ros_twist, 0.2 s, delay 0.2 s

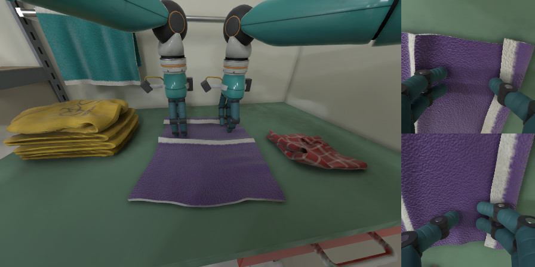R 572 -84 879, 6 0 -100, 99 12 6, 21, tips 0 -20 144, 12 19 146, -12 17 146. L 560 59 883, 7 -1 -100, 99 10 6, 52, tips 0 35 145, 12 -34 146, -12 -34 146. Base. Head 0 30. Camera 198 0 1063, 87 0 -50, 0 -100 0

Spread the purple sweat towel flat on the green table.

right_twist: {linear: {x: 0.001, y: 0.000, z: 0.005}, angular: {x: 0.00, y: 0.00, z: 0.00}}
right_gripper: {position: 0.015}
right_thumb: {thumb_x: 0.000, thumb_y: -0.007, thumb_z: 0.005}
right_index: {index_x: 0.000, index_y: 0.011, index_z: 0.006}
right_middle: {middle_x: 0.000, middle_y: 0.002, middle_z: 0.005}
left_twist: {linear: {x: 0.000, y: 0.000, z: 0.006}, angular: {x: 0.00, y: 0.00, z: 0.00}}
left_gripper: {position: 0.047}
left_thumb: {thumb_x: 0.000, thumb_y: -0.023, thumb_z: 0.001}
left_index: {index_x: 0.000, index_y: 0.022, index_z: 0.000}
left_middle: {middle_x: 0.000, middle_y: 0.021, middle_z: 0.000}
cmd_vel: {linear: {x: 0.000, y: 0.000}, angular: {z: 0.00}}
head: {pan: 0.00, tilt: 0.00}
